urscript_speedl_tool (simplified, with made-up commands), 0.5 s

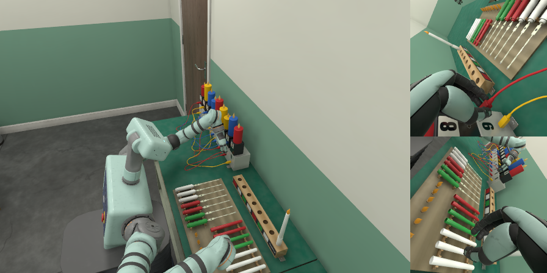R 78 899 493, 19 98 -3, 12 0 99, 21, tips 13 22 104, 20 56 105, 6 56 105. L 102 943 1115, 19 98 6, -32 0 95, 8, tips 12 -28 105, 20 -48 106, 6 -49 105. Base. Camera 1076, 0 60 80, 100 0 0

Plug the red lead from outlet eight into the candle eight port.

right: speedl(in_tool([0.000, 0.000, 0.000, 0.00, 0.00, 0.00]), a=5)
right: rq_move(188)
right: set_thumb([0.000, 0.000, 0.000])
right: set_index([0.000, 0.000, 0.000])
right: set_middle([0.000, 0.000, 0.000])
left: speedl(in_tool([-0.036, -0.003, 0.007, -0.01, 0.01, -0.06]), a=5)
left: rq_move(255)
left: set_thumb([0.000, 0.002, 0.002])
left: set_index([0.000, 0.000, 0.000])
left: set_middle([0.000, -0.002, 0.000])
set_base([0.000, 0.000, 0.000])
